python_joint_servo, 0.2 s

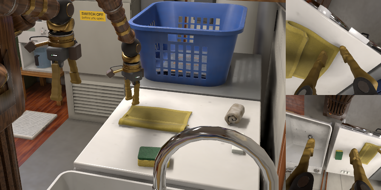R joints 127 9 72 104 123 73 -96, 364 20 270, 0 0 -100, 0 100 0, 100. L joints 120 9 -32 102 52 -31 -25, 405 453 46, 0 -1 -100, -73 68 0, 37. Torso joints 452. Camera 821 -810 670, -26 87 -42, 96 28 -1
right.servo_j([2.215, 0.165, 1.254, 1.816, 2.151, 1.272, -1.683])
right.gripper.move(0.100)
left.servo_j([2.096, 0.152, -0.558, 1.772, 0.907, -0.540, -0.431])
left.gripper.move(0.037)
torso.move(0.452)

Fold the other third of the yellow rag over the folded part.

left.servo_j([2.065, 0.198, -0.544, 1.746, 0.915, -0.513, -0.449])
